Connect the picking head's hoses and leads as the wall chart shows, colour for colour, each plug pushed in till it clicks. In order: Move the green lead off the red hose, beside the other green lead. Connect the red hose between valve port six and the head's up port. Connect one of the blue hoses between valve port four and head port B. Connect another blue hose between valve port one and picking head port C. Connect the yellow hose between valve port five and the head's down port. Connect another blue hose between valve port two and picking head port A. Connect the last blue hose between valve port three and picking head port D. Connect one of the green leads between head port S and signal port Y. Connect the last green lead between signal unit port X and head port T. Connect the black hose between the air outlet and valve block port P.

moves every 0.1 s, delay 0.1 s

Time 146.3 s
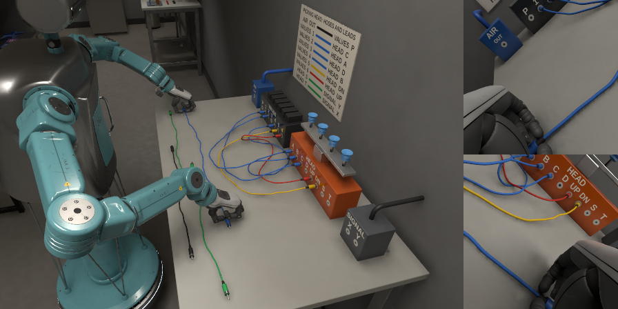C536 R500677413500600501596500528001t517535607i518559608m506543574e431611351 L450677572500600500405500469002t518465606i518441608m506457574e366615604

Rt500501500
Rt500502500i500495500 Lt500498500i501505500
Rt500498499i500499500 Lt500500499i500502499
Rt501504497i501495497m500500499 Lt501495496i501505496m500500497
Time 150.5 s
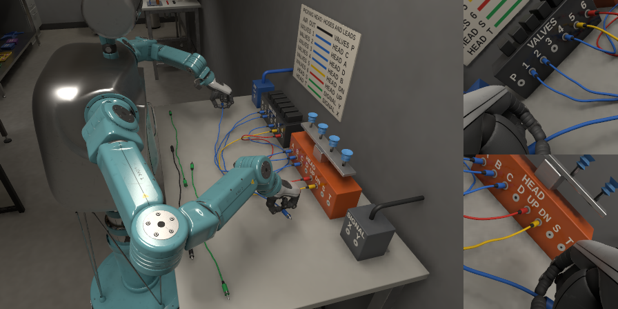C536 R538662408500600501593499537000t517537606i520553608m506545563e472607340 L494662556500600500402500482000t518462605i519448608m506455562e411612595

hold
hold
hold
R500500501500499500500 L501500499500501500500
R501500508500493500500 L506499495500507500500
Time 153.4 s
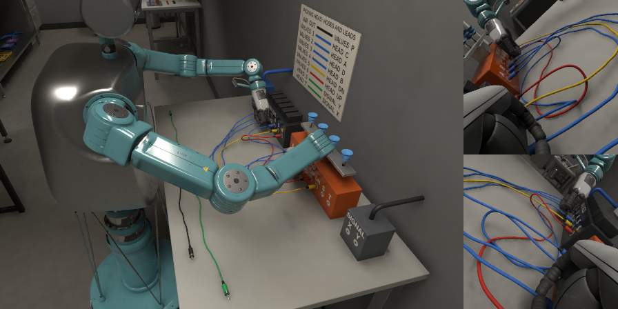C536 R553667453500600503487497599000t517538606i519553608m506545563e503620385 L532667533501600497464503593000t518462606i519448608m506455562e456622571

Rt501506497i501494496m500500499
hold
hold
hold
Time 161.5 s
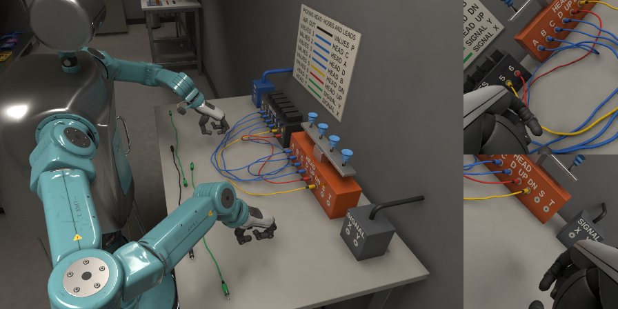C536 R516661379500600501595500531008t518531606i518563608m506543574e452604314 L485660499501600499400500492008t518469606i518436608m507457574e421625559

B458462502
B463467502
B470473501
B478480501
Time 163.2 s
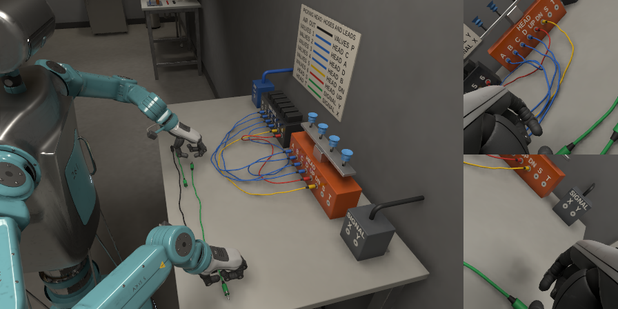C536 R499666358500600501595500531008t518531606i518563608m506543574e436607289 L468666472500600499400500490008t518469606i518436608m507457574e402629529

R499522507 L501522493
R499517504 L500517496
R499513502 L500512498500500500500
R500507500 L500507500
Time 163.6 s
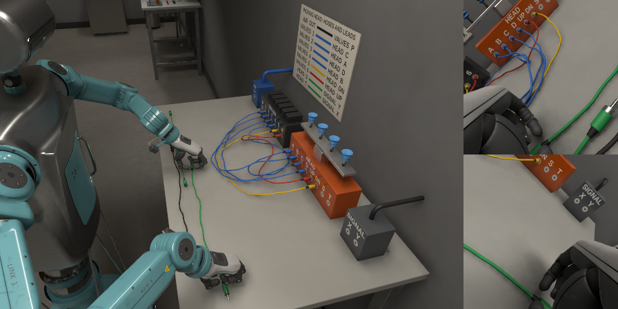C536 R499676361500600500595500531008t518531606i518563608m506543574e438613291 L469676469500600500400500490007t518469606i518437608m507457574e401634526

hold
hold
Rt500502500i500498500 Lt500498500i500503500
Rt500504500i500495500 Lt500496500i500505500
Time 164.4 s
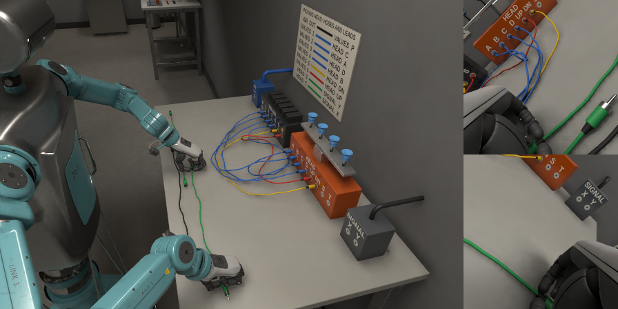C536 R499677361500600500595500531001t518534606i518558607m506543574e438614291 L469677469500600500400500490001t518465606i518442608m507457574e401634526

Rt500502500i500496500 Lt500498500i500505500
Rt500498500i499500500 Lt500499499i500502499
Rt501503498i501496498m500500498 Lt501494496i501507496m500500498
Rt501508495i501493495m500500497 Lt501488493i502511493m500500497
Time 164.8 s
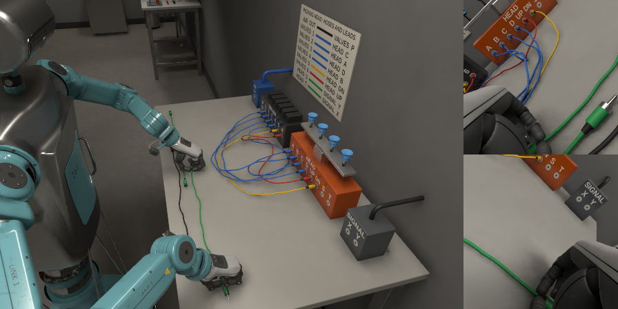C536 R499677361500600500595500531000t517536606i519555608m506543574e438614291 L469677469500600500401500490000t517464607i519446608m507457574e401634526

Rt501511494i502490494m500500497 Lt502487493i503512493m500500497
R500499501t501510495i502491495m500500497 L500499500m500500497
R500498501t501505498i501495498m500500497 Lm500500497
Rt500504499i500496499m500500497 L501498500m500500497
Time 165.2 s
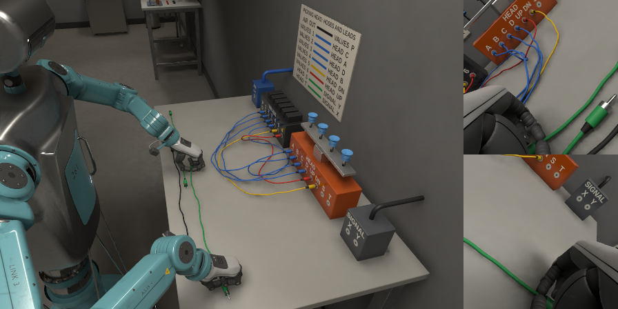C536 R498677361500600500595500531000t518538605i519553606m506544571e438614291 L469677469500600500400500490000t517462605i519448607m507457570e401634526

R500497500m500500497 L500497500m500500497
R500492500500499500500i501495498m500500497 L500492499
R500486502t501505498m500500497 L500486498500501500500m500500497
R498479506500497500500 L501479494500504500500
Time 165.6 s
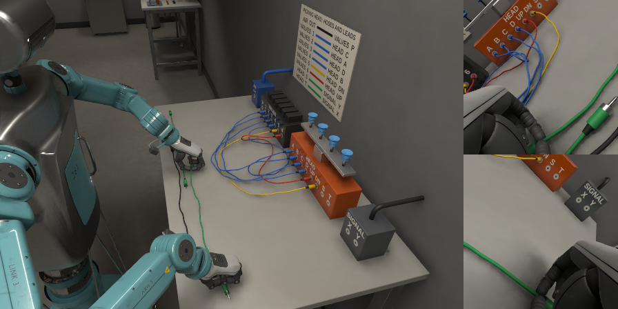C536 R498676361500600500595500532000t517537606i519553608m507544567e438613291 L469676469500600500400500490000t517462605i519448607m507457567e401634526

R497474510500495500500i501494497m500500497 L501474489501506500500e514489500
R496473512500493500500 L501474486501507500500m500499498
R496477512500493500500 L501477486500508500500
R497486508500495500500t501506497m500501499 L501486491
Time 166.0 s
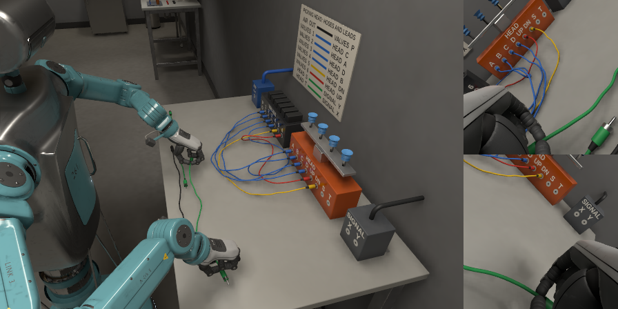C536 R497666365500600500593500538000t518537606i519553608m507544564e439611291 L469666465501600500400501497000t517462605i519448607m507456564e406630526

R499495504 L500495497500502500500
L500500500
hold
hold
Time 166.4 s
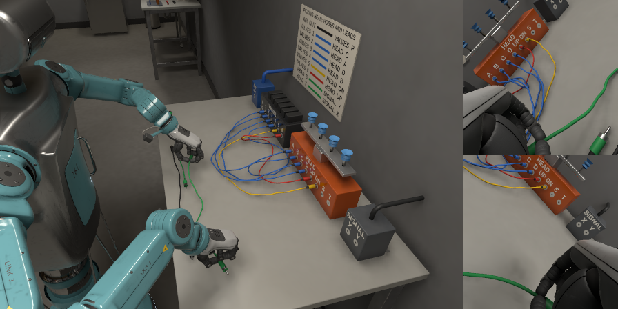C536 R497662367500600500591500542000t518537606i519553608m507545563e440610291 L469662463500600500400500502000t517462605i519448607m507456563e408629525

hold
hold
R501500500 L501500500
hold
L501500500
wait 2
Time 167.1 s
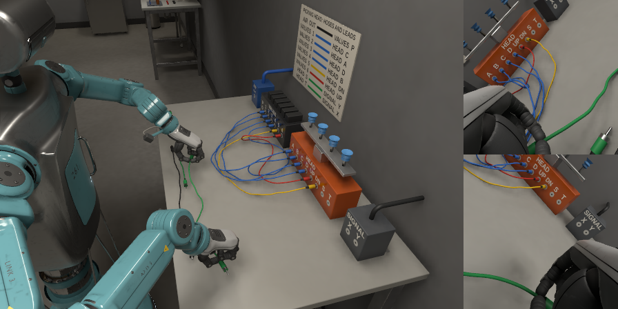C536 R497662367500600500591500542000t518537606i519553608m507545563e440610292 L470662463500600500400500502000t517462605i519448607m507456563e408629525

B501500500
B507497500
B518491500
B530484500
B541478499
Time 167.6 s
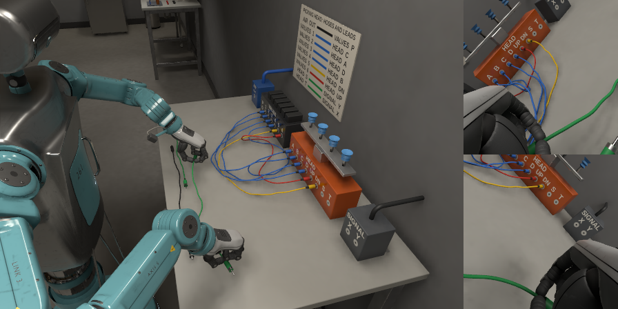C536 R502662366500600500591500542000t518537606i519553608m507545563e444610291 L475662462501600500400501502000t517462605i519448607m507456563e412629525

B548474499
R501501500 B552473499
B553472500
B551473500
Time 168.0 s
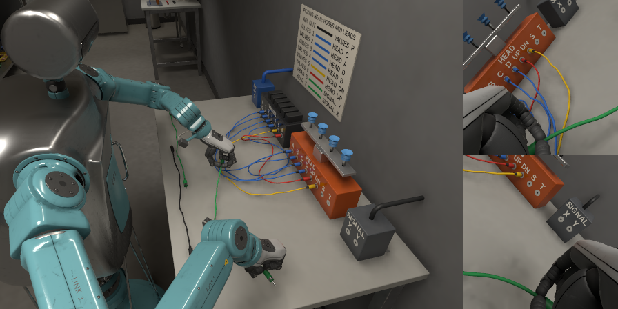C536 R526662360500600500591500542000t518537606i519553608m507545563e466610285 L499662456500600500400500502000t517462605i519448607m507456563e434629519

B546476500
B538480499
B527486499
B515492500
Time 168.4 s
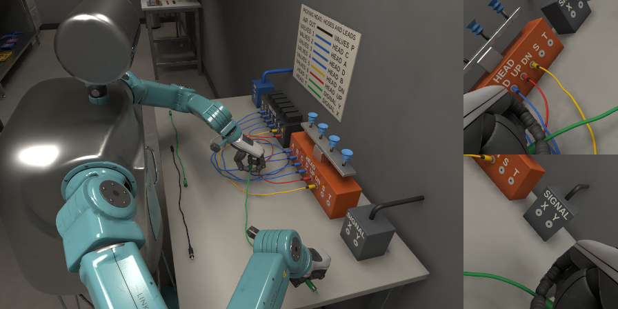C536 R547663355500600500591500542000t518537606i519553608m507545563e488610280 L520663450500600500400500503000t517462605i519448607m507456563e457629514

hold
hold
hold
hold
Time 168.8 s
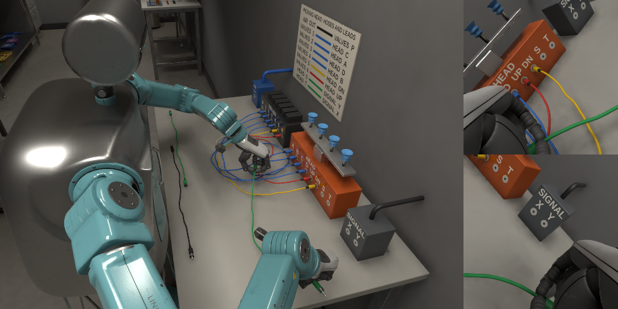C536 R549662354500600500591500542000t518537606i519553608m507545563e492610279 L522662450500600500400500503000t518462605i519448607m507456563e461629513

hold
hold
hold
R503499504501493500500 L505499495500507499500
R505499509501486499500 L510499490499513499500
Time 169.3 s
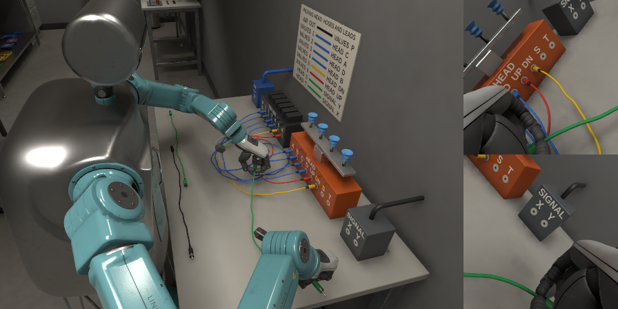C536 R549662354500600500591500542000t518537606i519553608m507545563e492610279 L522662450500600500400500503000t518462605i519448607m507456563e461629513

R506499511502483499500 L513499487499516499500
R506499512502482499500 L514499487499516499500
R507499511502482499500 L513499487498517499500
R507499511502482499500 L513499487498517499500
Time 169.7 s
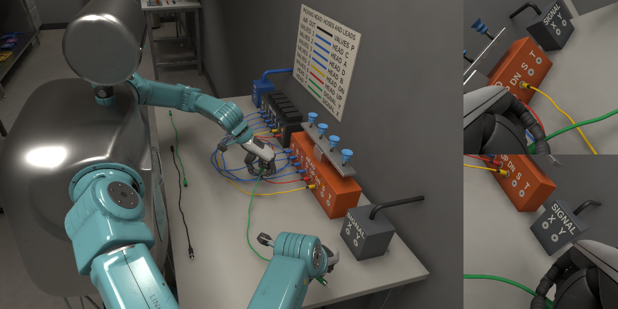C536 R551662358501600502579498561000t518537606i519553608m507545563e494611280 L527662445502600499403502523000t518462605i519448607m507456563e463628512

R506499511502482499500 L514499488498516498500
R507499512502482499500t501507496i501493496 L514499487499516498500
R507500511501482499500t501509496i502492496 L514500487499517499500
R507500511501482499500t501510495i502491495 L514500488499517499500
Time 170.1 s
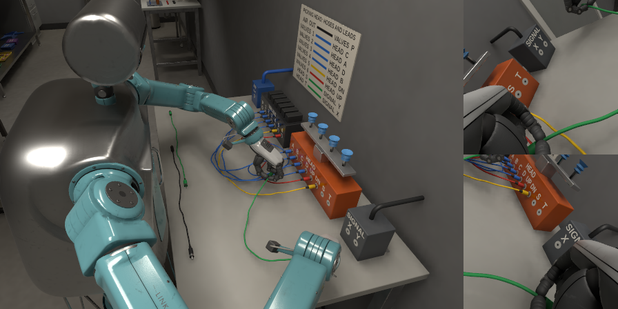C536 R554662363501600505561495579000t518537606i519553608m507545563e497612283 L533662440503600497411504546000t518462605i519448607m507456563e467626510

R508500511502482499500t502511495i502490494 L514500488498516499500
R508500512502483499500t502512493i500489492 L515500488498516498500
R508501512501483499500t502513493i502488492 L515501488499516498500
R509501512501482499500t502509495i502491494 L515501488499516499500
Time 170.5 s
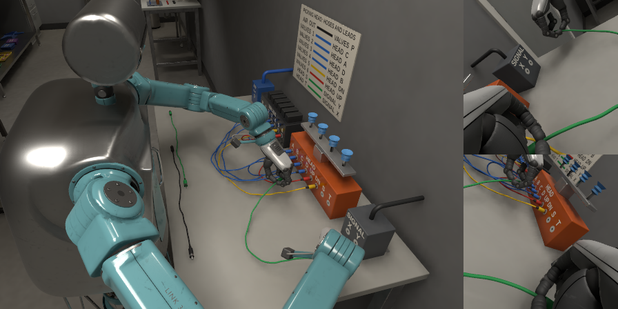C536 R557662368500600508538493592000t517538606i519552608m507545563e502615288 L539662434503600494425507566000t518462605i519448607m507456563e472625507

R509502511502482499500t502510495m500500501 L516501488499517499500
R510502511502482499500i502490494 L517502488499517499500
R511503512501482499500t501507497i501493496m500500502 L518503489499516498500
R513504513501482499500t501505498i501495497m500500502 L519504489499516498500
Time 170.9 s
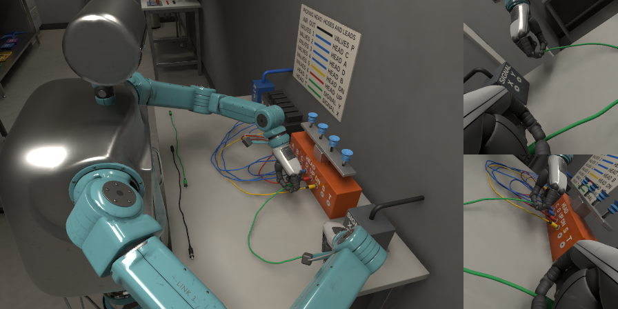C536 R561662373499599510513490599000t517538606i519552608m507545563e508619296 L546662429503600492443508582000t518462605i519448607m507456563e478624500

R514506513501483499500i501494497m500500503 L521506490499516499500
R515507512501485499500t501504498i501496497m500499503 L521507491499514499500
R515508510501490499500 L518509494499510499500
R512508507500494499500i501495497m500500503 L514509498500506499500
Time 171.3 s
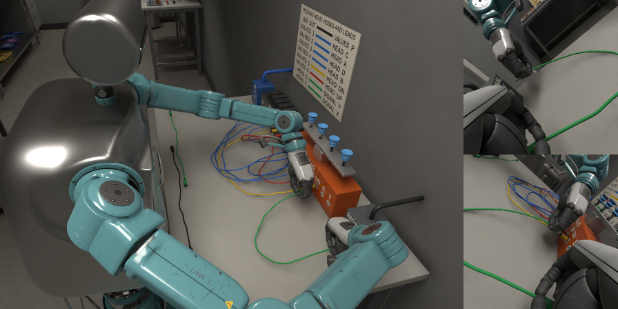C536 R567665378498599512489488599000t517538606i519553609m507544566e516621309 L554665425502599489463511592000t518462605i519448607m507456563e486623489

R507505503 L508505500
L503502500500500499500
R500501500500500500500t501505498i501494497m500500499
Rt501506497i501494496m500500497 L500500501
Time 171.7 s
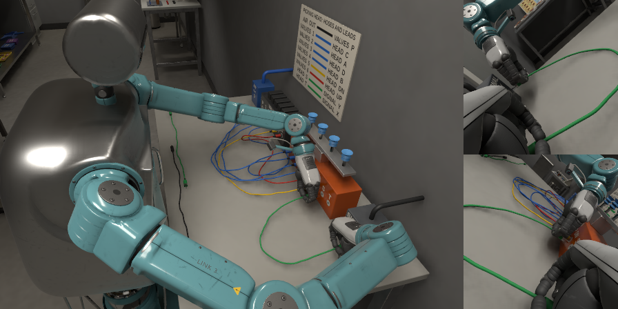C536 R570667380498599512483488598000t517538606i519553609m507544569e518621315 L558667424503599489468511594000t518462605i519448607m507456563e488623484

R500500500i501493496
Rm500500497
Rm500500497
R499499499 L499500500
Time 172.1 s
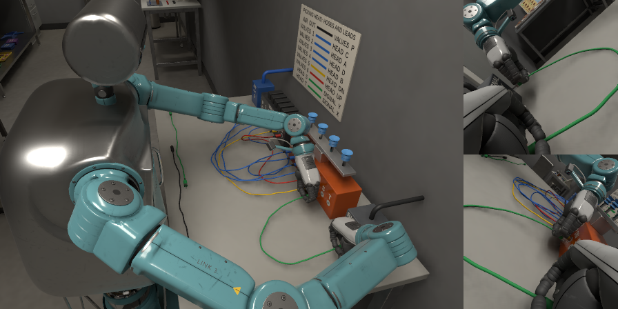C536 R570667380497599512483488598000t517538606i519553609m507544566e518621315 L558667425503599489467512594000t518462605i519448607m507456563e488623484

hold
Rm500501499
hold
hold
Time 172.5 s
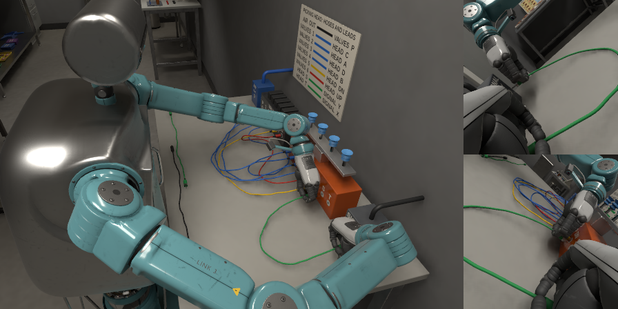C536 R570667380498599512483488598000t517538606i519553609m507544564e518621315 L558667425503599489467512594000t518462605i519448607m507456563e488623484

R501500501500501502500 L501501499503501502500
R502501502499503503500 L503501499506502503500
R502501503499504503500 L504501498507502503500
R502500503499503503500 L504502499506501503500
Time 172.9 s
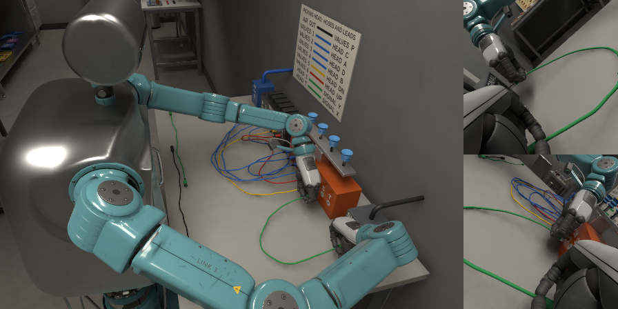C536 R570667380495599512485488598000t517538606i519552608m507545563e519621316 L559667425501600493468507595000t518462605i519448607m507456563e489621482

R503500502500502502500 L504501500504500502500
R504500501 L505500501
R504500501 L504500501
R504499501 L504500501
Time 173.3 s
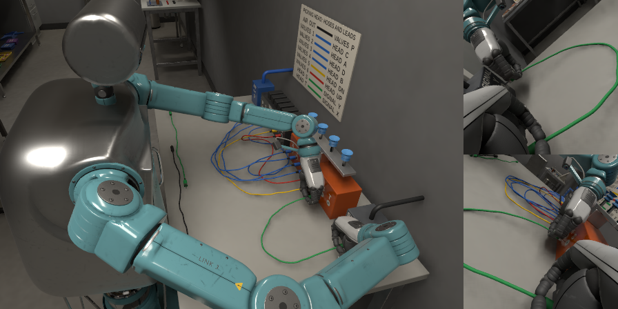C536 R571667381493599511489488599000t517538606i519552609m507545563e519621318 L560668425498600499469500595000t518462605i519448607m507456563e492618477

R504500501 L504500501
R505500501 L504499501
Rt502508496i502492495
Rt501506497i501494496 L502500500
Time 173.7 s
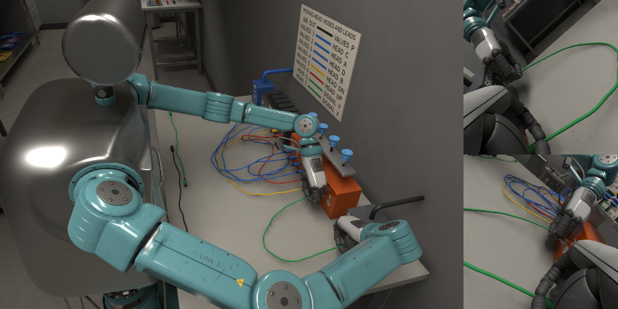C536 R573667382493599511489488599000t517538606i519552609m507545563e520620320 L562668425498600499469500595000t518462605i519448607m507456563e493618476

Rt501508496i501492495 L501500500
Rt501506497i500494496
Rt501508496i502492495
Rt501509495i502491494
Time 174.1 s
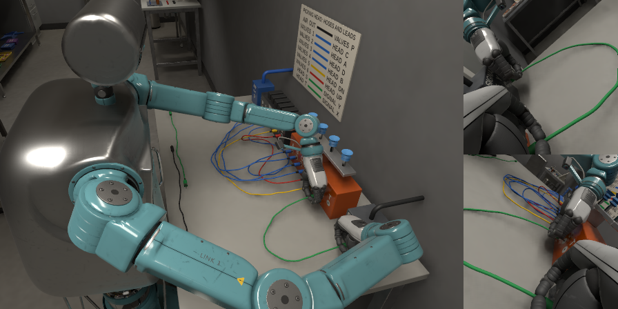C536 R573667382493599511489488599000t517538606i519552609m507545563e520620320 L562668425498600499469501595000t518462605i519448607m507456563e493618475

Rt501509496
R501500501t501506497i500494496m500500499 L501499501
R502499501t501508496i501492495 L502498501
Rt501509495i501491494 L503498500
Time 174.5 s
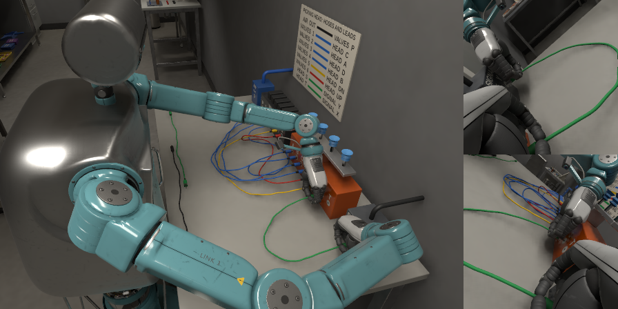C536 R573667382493599511489488599000t517538606i519552609m507545563e520620320 L562668425498600499469500595000t518462605i519448607m507456563e493618475

R504499500t501511494i501490493 L504498500
R506499501t501512494i501489492 L505499502
R508499502t501513493i500489492 L507500503
R509499502t501514492i500488491 L510500503
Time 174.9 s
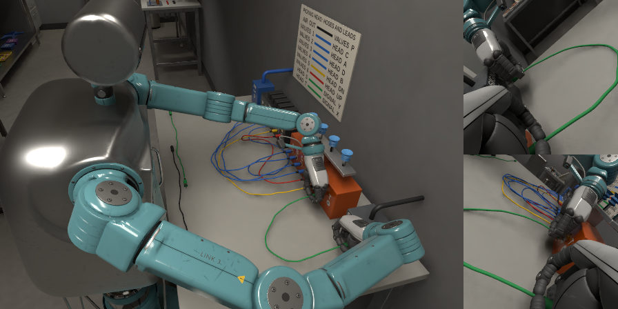C536 R574667382493599511489488599000t518538606i521552608m507545562e521620321 L563667425498600499469500595000t518462605i519448607m507456563e493617474

R511499502i502487491 L511499503
R512500502 L511499504
R510500502 L509500504
R509499501
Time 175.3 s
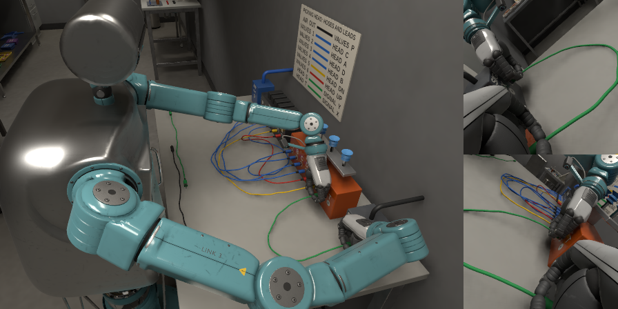C536 R576667382492599511489488599000t518538606i519552609m507545562e522619325 L565667426498600499469500595000t519462605i519447608m507456563e495615470

hold
hold
hold
R504500500 L503500502
R500500500m500500501e499498491 L500500500i503512492m500499500
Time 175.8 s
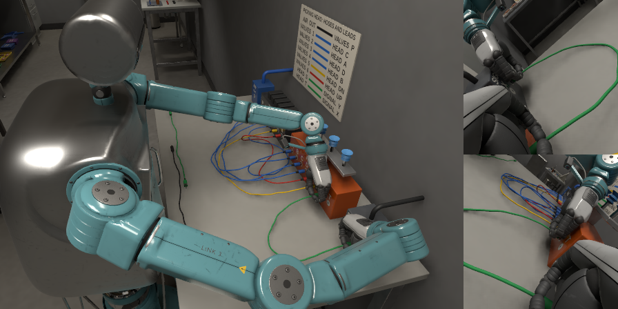C536 R576667382493599511488488599000t519538606i519552609m507545562e522619326 L565667426498600499470500595000t520462605i519447608m507456563e495615469

R499500500t500511495i502491493m500500502 L499500500t499491496i502508495m500500502
R498500500t499504498i500499497m500499504 L499500500500500500500t499496499i501501498m500500504
R494500499t499500500i499504499m499499510 L495499499t498500501i499496500m499501510
R489500498i499504499m499500508 L490499497t498501501i497495500e495502515
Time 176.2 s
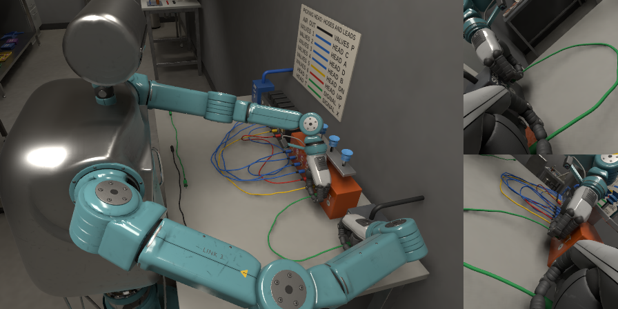C536 R576667382493599511489488599000t518538606i519553609m507545564e522619322 L565667426498600499469500595000t519462606i521447608m507456565e494616472

R484497497t500496500i499507499m499500507 L485497496t499504500i498493500
R483493497t501497500i500503500 L482493497i499496500m500500502
R484484498500502500500t500496500i499504500m500500502 L483484501500498500500t500504500i499497500m500500501
R486478501499504501500t500497500m500500501 L484477510500496500500
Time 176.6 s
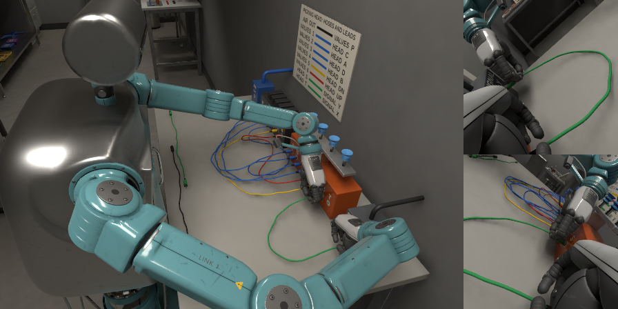C536 R570665381493599511489488599001t517535606i518559608m506544573e519620316 L559665425498600499469500595002t517465606i518440608m506456573e492617480

R487480509499509501500 L483479527500491500500i500499500
R487488517499514501500i500501500 L483487543500487501500
R487494521499517501500 L483493551500484501500
R488496521498517500500 L483495553500484500500t500501500i500499500
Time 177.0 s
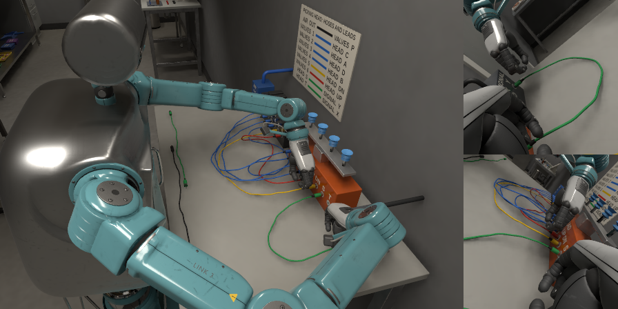C536 R564658385494599510502490599005t517533606i518561608m506544574e517618309 L552658435499600499458500591004t517467606i518439608m506456574e485616495

R488498521498517500500 L482496553500484500500e465496542
R488498521499518500500 L482497553500483501500e464494538
R488499521499518501500 L483498553500483501500e464494534
R489500521499518501500t500499500i500501500 L484499553500484500500
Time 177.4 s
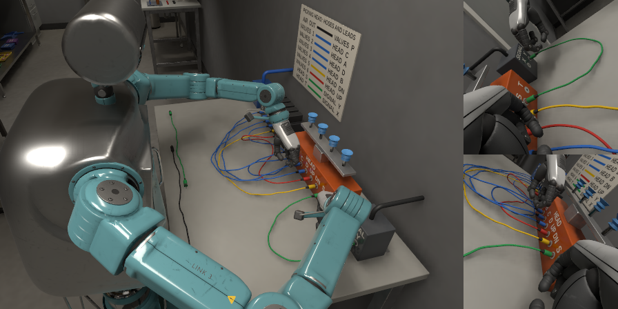C536 R559657393497600509526492596005t517533606i518561608m506544574e516617307 L545656457499600499437500578005t517468606i518438608m506456574e470615513

R489500522499518501500e505499508 L484499554500484500500
R489500522499518500500 L483499554500483500500
R489499522499517500500 L483499553500483500500
R488501522499517501500 L484499553500484501500t500501500i499499500
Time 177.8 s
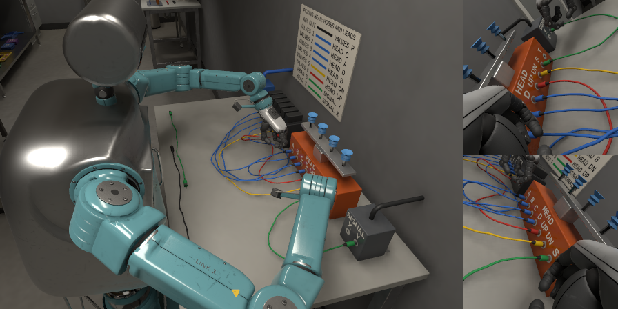C536 R554657402498600508550495586006t517532606i518562608m506544574e518618310 L538655479500600499420501560005t517468606i518438608m506456574e454613524

R489501522498518501500 L484499553500484501500
R489501522498518500500 L484500554501483500500i500499500
R489500522499517500500 L483500554501483500500
R488502522499517500500t500499500 L483500553501484500500
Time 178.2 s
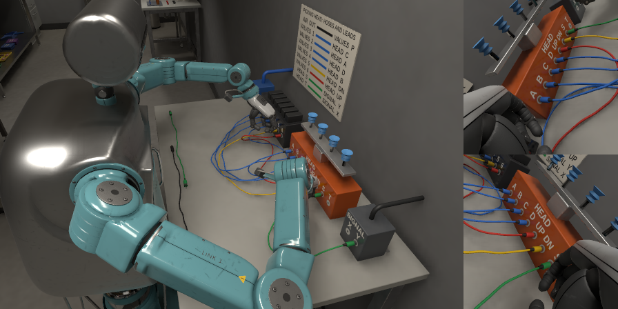C536 R550657411499600506570497571006t517532606i518562608m506544574e520620320 L530655501500600499408500539007t517468606i518437608m506456574e440609530

R489502523498517500500 L484500553500484500500
R488502524498517500500 L484500554500484500500
R488501524498517500500 L484500554500485500500
R488502524498516500500i499501500 L483501553501485500500t500501500
